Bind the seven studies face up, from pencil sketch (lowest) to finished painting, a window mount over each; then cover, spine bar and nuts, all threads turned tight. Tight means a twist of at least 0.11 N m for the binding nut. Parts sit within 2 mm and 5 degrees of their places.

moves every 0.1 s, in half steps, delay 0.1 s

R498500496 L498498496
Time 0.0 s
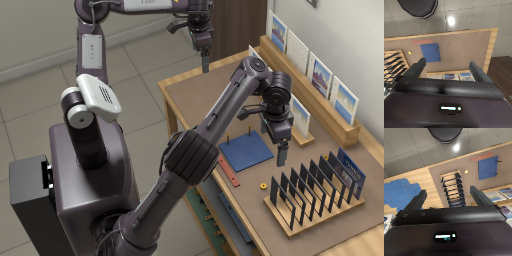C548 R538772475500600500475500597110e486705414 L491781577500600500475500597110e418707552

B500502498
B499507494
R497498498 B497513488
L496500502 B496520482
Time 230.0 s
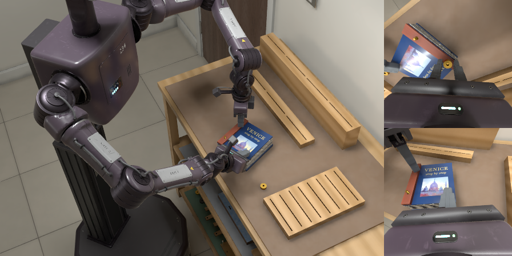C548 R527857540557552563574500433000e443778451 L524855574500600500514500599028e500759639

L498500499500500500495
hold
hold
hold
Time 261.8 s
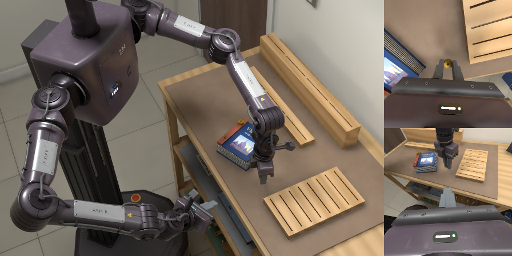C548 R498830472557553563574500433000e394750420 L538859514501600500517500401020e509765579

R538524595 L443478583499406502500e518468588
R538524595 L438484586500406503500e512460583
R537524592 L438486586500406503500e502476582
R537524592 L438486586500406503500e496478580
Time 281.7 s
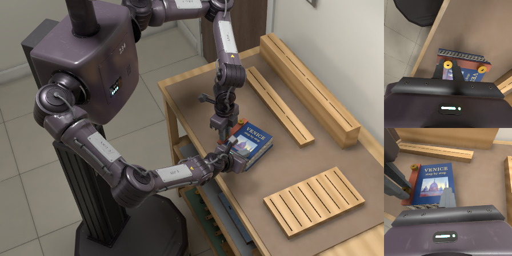C548 R527857540558552563574500433000e443777451 L509855558500600500569500572020e506764627

L498500499500610500500
L498500499500610500500
L498500499500610500500
L498500499500612500500e508484493
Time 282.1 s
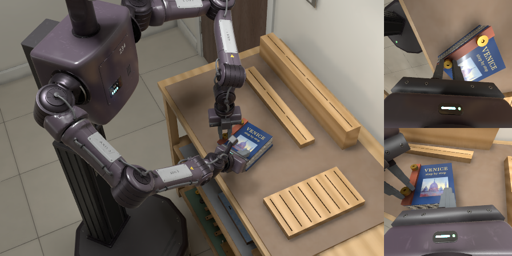C548 R527857540558552563574500433000e443777451 L509855558500600500600500497020e507761626

L496500499500612500500
L496500499500612500500
L496500499500612500500
L496500499500610500500e506484492
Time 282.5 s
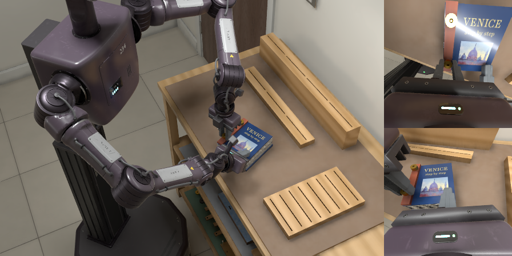C548 R528857540558552563574500433000e443777451 L509855558500600500564500423020e508758626

L496500499500610500500
L496500499500610500500
L496500499500612500500
L496500499500612500500e506486489
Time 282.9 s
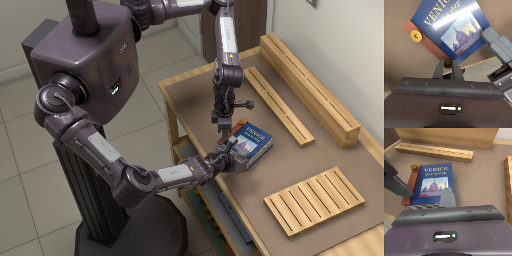C548 R527857540558552563574500433000e443777451 L509855558501600500485500401020e509755625

L496500499500610500500
L497500500500610500500
L497500500502612501500e507482488
L497500500502612501500
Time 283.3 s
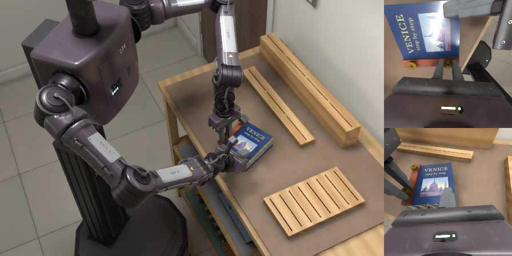C548 R527857540558552563574500433000e443777451 L509856558500600500416500445020e510752623

L497500500500610500500
L497500500500610500500
L497500500500612500500e505482486
L497500500500610500500
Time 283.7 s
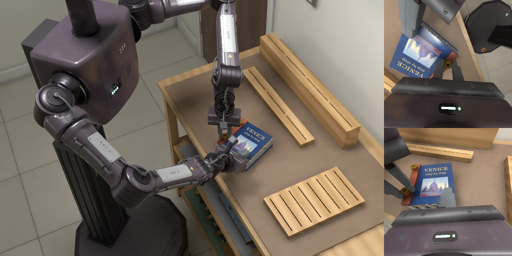C548 R527857540558552563574500433000e443777451 L509856558500600500404500526020e511749621

L497500500500610500500
L497500500500610500500
L497500500500586500500e505482484
L497500500500542500500
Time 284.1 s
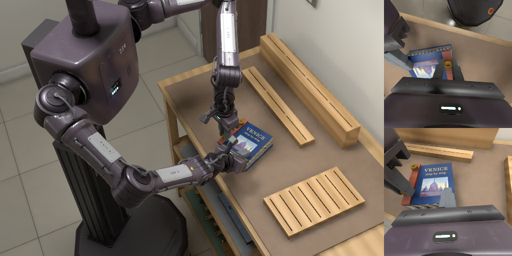C548 R527857540558552563574500433000e443777451 L509856558500600500453500588020e511745619

hold
hold
L497500500500500500510
L497500500500500500508
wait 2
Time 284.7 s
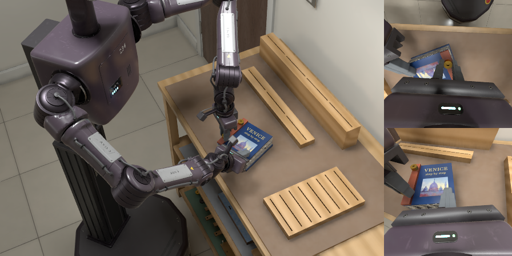C548 R527857540558552563574500433000e443777451 L509856558500600500463500593020e512743618

hold
hold
L500498500500492500500
L498498499500452500500
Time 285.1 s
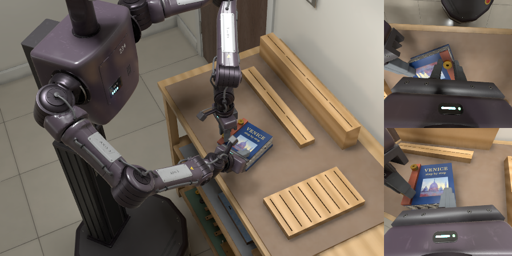C548 R527857540558552563574500433000e443777451 L508856558500600500463500593028e512743618

L498498499500410500500
L498500499500392500500
L500500500500390500500
L497498500500390500500
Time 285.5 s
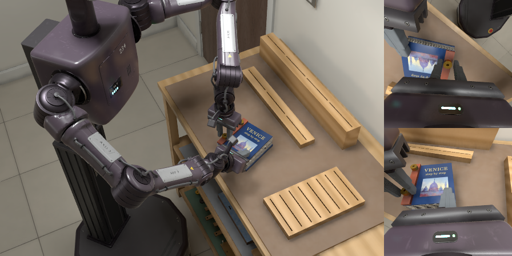C548 R527857540558552563574500433000e443777451 L509856558500600500413500550028e511746620

L497498500500390500500e497514500
L497498500502390501500
L500498497500388500500
L498500499501388498500
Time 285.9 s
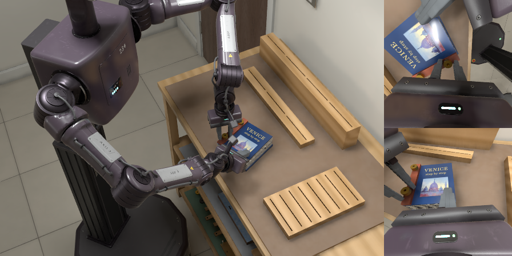C548 R527857540558552563574500433000e443777451 L509855558500600500405500468028e510750622

L497500500501390498500
L497498500500390500500e498512503
L497498500500388500500
L498498499500388500500
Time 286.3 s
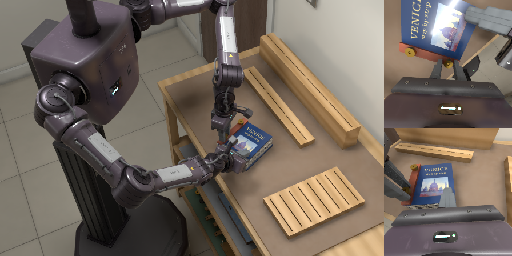C548 R527857540558552563574500433000e443777451 L509856558500600500461500408028e509754624

L498500499500390500500
L498500499500390500500e498512496
L497500500500390500500
L498498499500388500500
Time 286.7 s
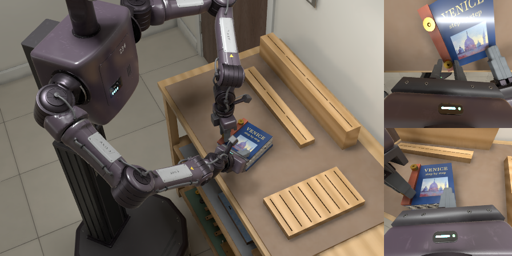C548 R527857540558552563574500433000e443777451 L509856558500600500543500410028e508757625

L497498500500388500500
L498498499500390500500
L498500499502390501500e501506496
L498500499502388501500
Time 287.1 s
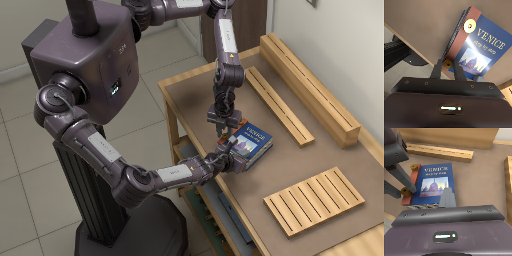C548 R527857540558552563574500433000e443777451 L509856558500600500596500472028e507760627

L498498499501388498500
L497498500501390498500
L497498500500390500500
L497500500500388500500
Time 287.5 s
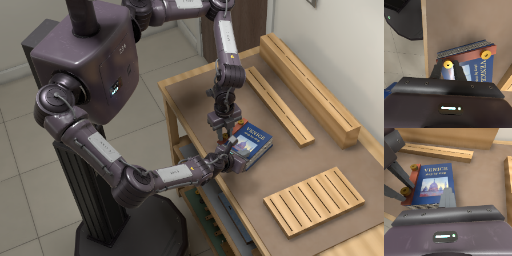C548 R527857540558552563574500433000e443777451 L509856558500600500584500554028e506762627

L498500499500396500500e500506497
L498498499500436500500
hold
hold
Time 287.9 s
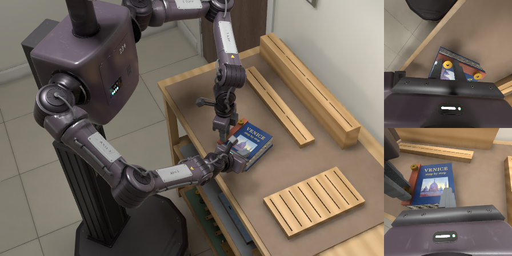C548 R527857540558552563574500433000e443777451 L509856558500600500539500592028e506764627

hold
L498498499500500500495
hold
hold
L498500499500500500495
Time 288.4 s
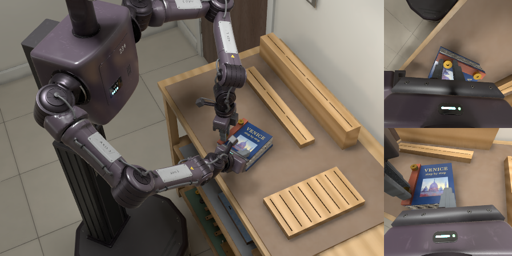C548 R527857540558552563574500433000e443777451 L509856558500600500539500592023e506764627

hold
L497500500500500500495
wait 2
L497500500500526500500
L497500500500570500500
